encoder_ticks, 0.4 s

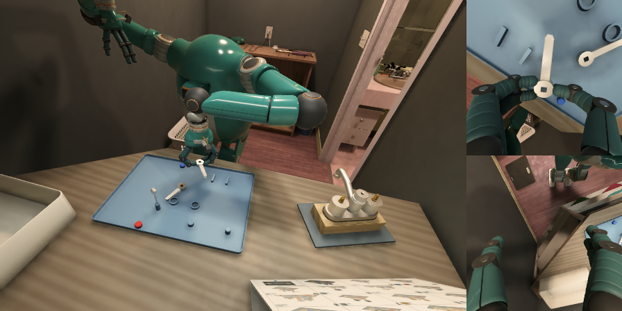R joints 114 89 -46 126 133 -111 -14, 291 -241 310, 0 1 -100, 0 100 1, 126, tips 0 -75 146, 12 74 147, -12 74 147. L joints 83 78 -62 131 -89 87 41, 374 224 58, 1 0 -100, 86 -51 1, 20, tips 0 20 129, 12 -17 131, -12 -17 131. Torso joints 446. Base. Camera 783 594 545, -67 -39 -63, -55 83 7
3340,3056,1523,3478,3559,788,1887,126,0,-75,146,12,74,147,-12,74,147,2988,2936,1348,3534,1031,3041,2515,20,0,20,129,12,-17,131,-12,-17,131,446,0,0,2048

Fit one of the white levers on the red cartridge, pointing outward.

3339,3057,1523,3478,3559,788,1886,126,0,-75,146,12,74,147,-12,74,147,2929,3166,1401,3557,1131,2988,2462,5,0,13,126,12,-9,127,-12,-9,127,446,0,0,2048
